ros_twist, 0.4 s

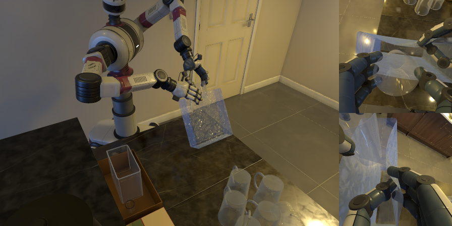R 576 -245 241, 78 32 -53, 61 -55 57, 0, tips 0 -7 145, 23 -3 145, 0 8 150, -23 -1 145. L 566 -140 267, 52 -47 -72, -67 -74 0, 57, tips 0 40 145, 23 -29 146, 0 -35 147, -23 -28 146. Camera 696 -1258 873, -21 79 -58, 97 25 0

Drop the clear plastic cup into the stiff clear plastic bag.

right_twist: {linear: {x: 0.000, y: 0.000, z: 0.000}, angular: {x: 0.00, y: 0.00, z: 0.00}}
right_gripper: {position: 0.000}
right_thumb: {thumb_x: 0.000, thumb_y: 0.000, thumb_z: 0.000}
right_index: {index_x: 0.000, index_y: 0.000, index_z: 0.000}
right_middle: {middle_x: 0.000, middle_y: 0.000, middle_z: 0.000}
right_ring: {ring_x: 0.000, ring_y: 0.000, ring_z: 0.000}
left_twist: {linear: {x: 0.044, y: -0.037, z: -0.081}, angular: {x: 0.03, y: 0.04, z: 0.00}}
left_gripper: {position: 0.042}
left_thumb: {thumb_x: 0.000, thumb_y: 0.000, thumb_z: 0.000}
left_index: {index_x: 0.000, index_y: 0.000, index_z: 0.000}
left_middle: {middle_x: 0.000, middle_y: 0.000, middle_z: 0.000}
left_ring: {ring_x: 0.000, ring_y: 0.000, ring_z: 0.000}
